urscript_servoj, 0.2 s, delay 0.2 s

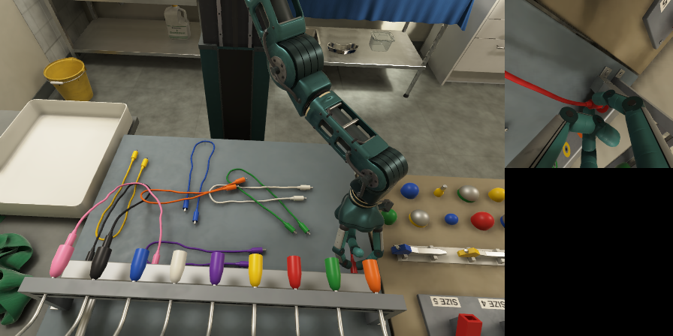R joints -38 37 43 1 -82 38, 550 299 905, 62 0 -79, 79 0 62, 21, tips 0 30 106, 13 7 150, -11 6 149. Torso joints 824. Base. Camera 780 68 1526, -61 0 -79, -3 100 3
servoj([-0.6612, 0.6513, 0.7502, 0.0211, -1.4295, 0.6594])
rq_move(218)
set_thumb([0.000, 0.030, 0.106])
set_index([0.013, 0.007, 0.150])
set_middle([-0.011, 0.006, 0.149])
set_torso([0.824])
set_base([0.000, 0.000, 0.0000])

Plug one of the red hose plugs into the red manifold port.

servoj([-0.6595, 0.6536, 0.7471, 0.0202, -1.4271, 0.6599])
rq_move(188)
set_index([0.025, 0.014, 0.146])
set_middle([-0.023, 0.013, 0.145])
set_base([0.000, 0.000, -0.0002])
